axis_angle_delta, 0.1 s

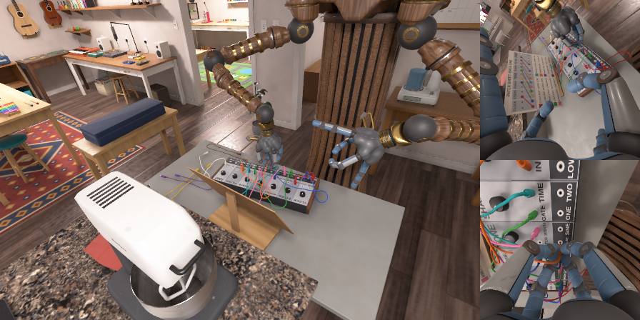R 477 -183 98, -2 10 -99, -80 59 7, 4, tips 0 -13 177, 14 1 178, -1 11 177, -10 1 178. L 561 123 309, 12 -81 -58, -99 -15 0, 44, tips 0 32 163, 146 0 157, 0 -32 163, -146 0 158. Base. Camera 1343 325 879, -62 -51 -59, -58 81 -9

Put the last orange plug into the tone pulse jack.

right position: -0.1 0.1 -0.1; gripper: 0.0; thumb: 0.0 2.0 -1.3; index: -3.2 -0.1 -2.3; middle: 0.1 -3.0 -2.2; ring: 3.2 -0.1 -2.3
left position: 0.0 0.0 0.0; gripper: 4.4; thumb: 0.0 0.0 0.0; index: 0.0 0.0 0.0; middle: 0.0 -0.1 0.0; ring: 0.1 0.0 0.0
base: 0.0 0.0 0.0
